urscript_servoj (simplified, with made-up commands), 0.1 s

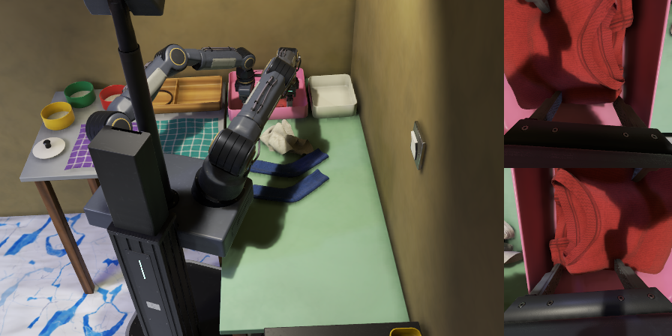R joints 3 79 9 35 -29 66 -109, 689 -174 22, 4 5 -100, 87 49 6, 90. L joints -14 85 18 38 -42 65 -44, 643 -33 22, 6 -1 -100, -98 -18 -6, 90. Torso joints 536. Base. Camera -1040 -708 1368, 68 28 -68, 33 -94 -6
right: servoj([0.0525, 1.3826, 0.1552, 0.6112, -0.5014, 1.1440, -1.9078])
right: rq_move(46)
left: servoj([-0.2358, 1.4911, 0.3123, 0.6663, -0.7365, 1.1403, -0.7665])
left: rq_move(47)
set_torso([0.536])
set_base([0.000, 0.000, 0.0000])

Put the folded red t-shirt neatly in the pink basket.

right: servoj([0.0492, 1.3943, 0.1561, 0.5906, -0.5003, 1.1515, -1.9104])
right: rq_move(37)
left: servoj([-0.2358, 1.5030, 0.3131, 0.6422, -0.7355, 1.1485, -0.7782])
left: rq_move(36)
set_base([0.000, 0.000, -0.0001])
